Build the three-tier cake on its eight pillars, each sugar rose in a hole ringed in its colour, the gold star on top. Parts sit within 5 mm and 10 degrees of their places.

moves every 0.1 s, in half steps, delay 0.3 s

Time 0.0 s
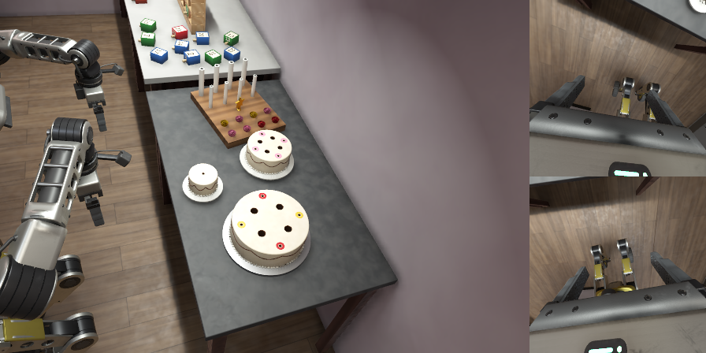C548 R425688389500600500546500411110e426647318 L399706482500600500546500411110e329663497

hold
R500496500 L500496500
R500484500e500484500 L500484500e500484500
R500468500e500468500 L500468500e500468500
R500456500e500458500 L500456500e500458500
R500448500e499456502 L500448500e501456498
R500452500e499456502 L500452500e501456498
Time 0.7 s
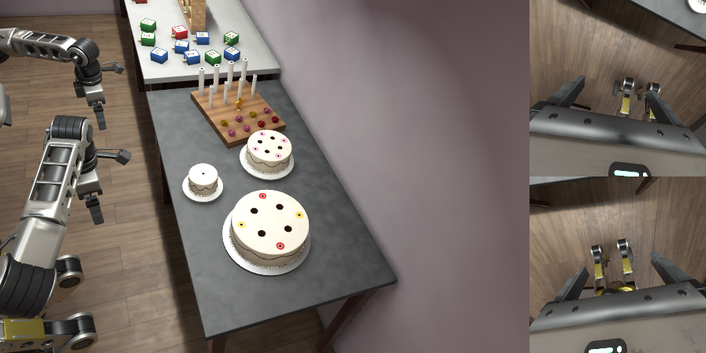C548 R426684389500600500546500411110e426643318 L399702482500600500546500411110e329660497

R500456500e499458502 L500456500e500456500
R500460500e500458500 L500460500e500458500
R500458500e500458500 L500458500e500458500
R500458500e500458500 L500458500e500458500
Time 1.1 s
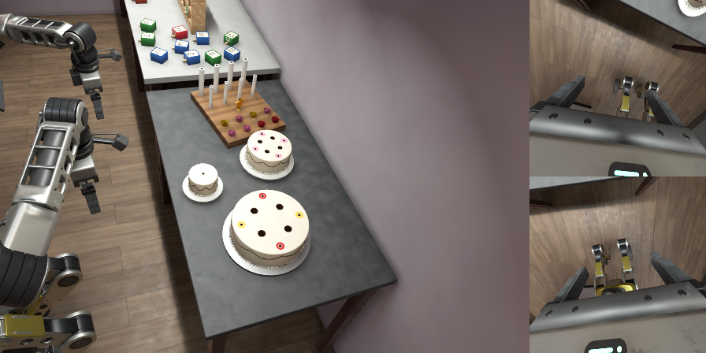C548 R426674389500600500546500411110e426634318 L399692482500600500546500411110e330651496

R500460500e500458500 L500460500e500460500
R500460500e500458500 L500460500e500460500
R500466500e503460499 L500466500e499462502
R500476500e504466497 L500476500e498466504
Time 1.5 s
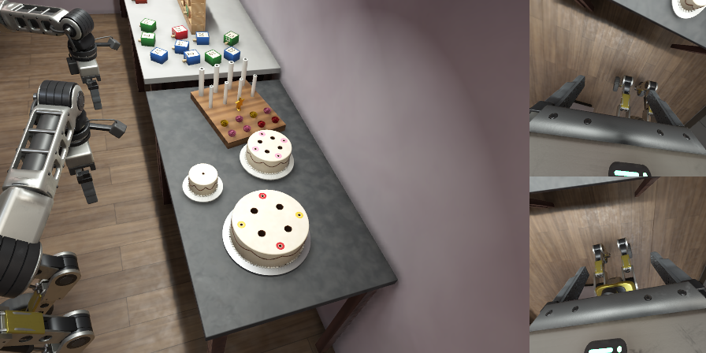C548 R426665389500600500546500411110e426625318 L399683482500600500546500411110e330642496

hold
hold
hold
hold
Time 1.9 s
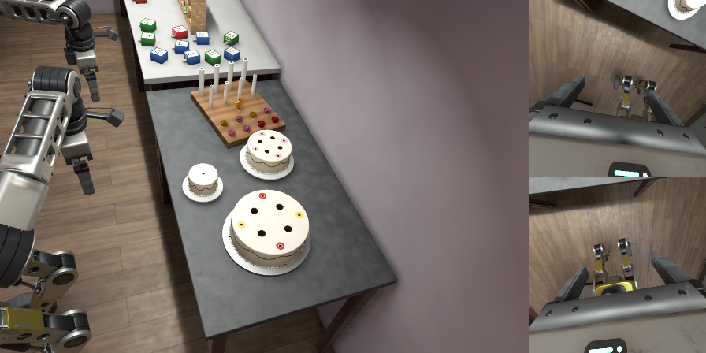C548 R425660389500600500546500411110e427618318 L399678482500600500546500411110e329635497

hold
R510508483500502500470
R527520462500504500500
R542532440501508498500
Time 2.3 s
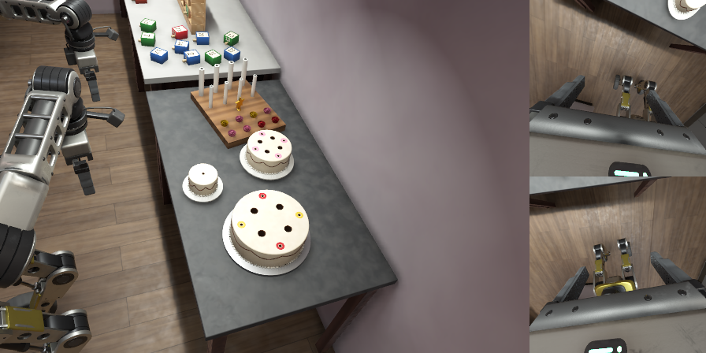C548 R426660389500600500546500411110e427619318 L399678482500600500546500411110e329635497

R551540427500514496500e503538428
R556544420500522496500e497542423
R557542419501528494500
R559544419502532492500
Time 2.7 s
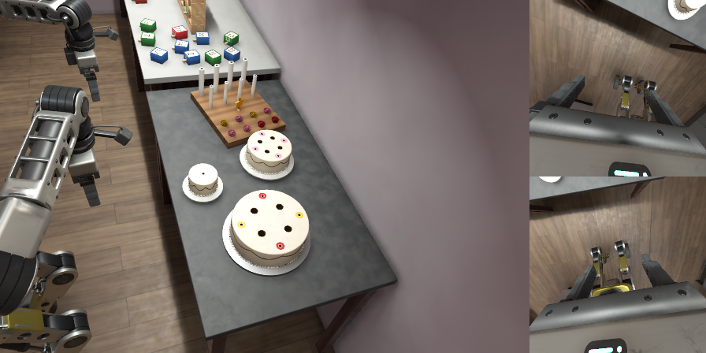C548 R433666378502600500541500409080e428625307 L399678482500600500546500411110e329635497

R559544418500534491500
R558544417499534493500e487556438
R557542419502534492500e483556443
R557542419502532492500
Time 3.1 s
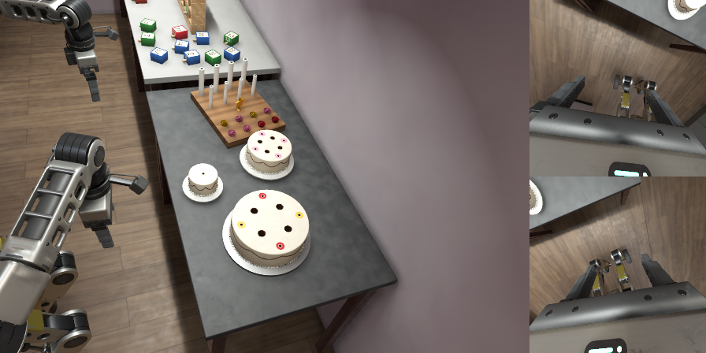C548 R446676360507600501519499402080e428637291 L399678482500600500546500411110e329636497

R557544419499528493500
R556544420500524496500
R553540426500518496500
R543532438499510497500
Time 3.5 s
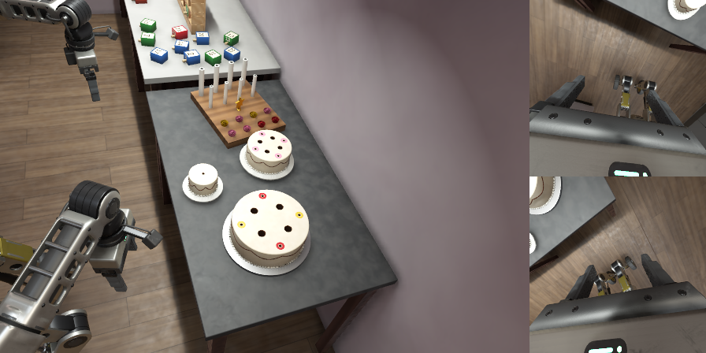C548 R458685343512599499496500400080e424650280 L399678482500600500546500411110e329635497

R530522457499504497500
R515510478
R505502494
hold
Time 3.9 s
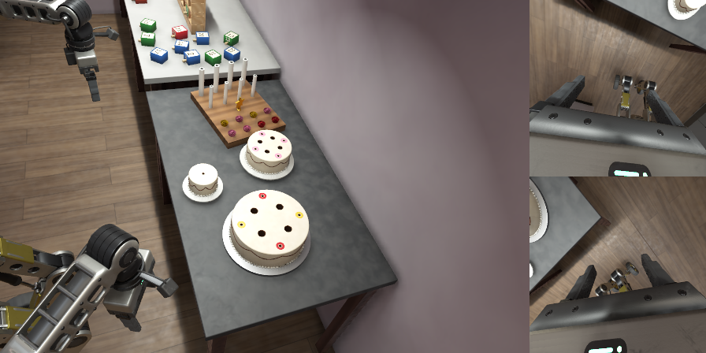C548 R467692330514599499487500401080e421661274 L399678482500600500546500411110e329635497

hold
R500500500
hold
B505500498
B514500495
B525500492
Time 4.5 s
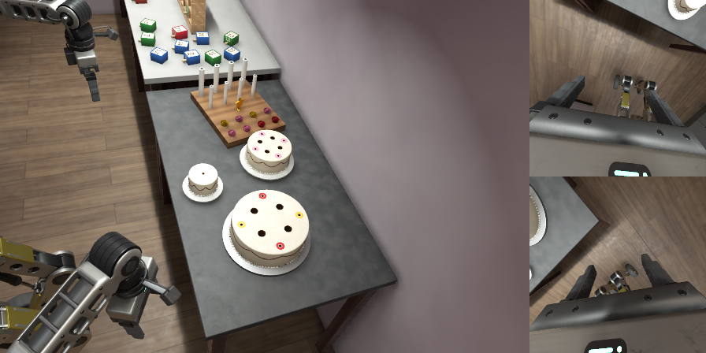C548 R468692329514599498487500401080e421661274 L399678482500600500546500411110e329635497

B535500489
B544499485
B552499483
B558499481
